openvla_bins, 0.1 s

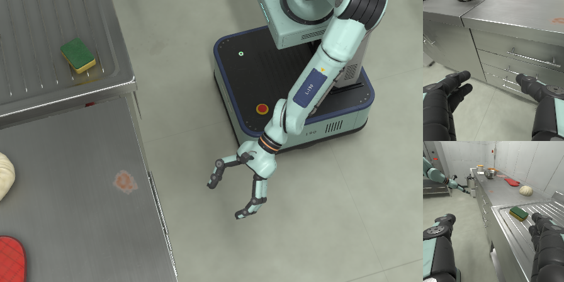R -219 -518 2006, -6 99 -10, -100 -6 4, 152, tips 0 -92 177, 15 90 178, -15 90 178. L 46 151 1896, -55 76 34, -67 -65 36, 94, tips 0 59 177, 15 -57 178, -15 -58 178. Camera 1868, -2 -47 -88

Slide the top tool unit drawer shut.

done
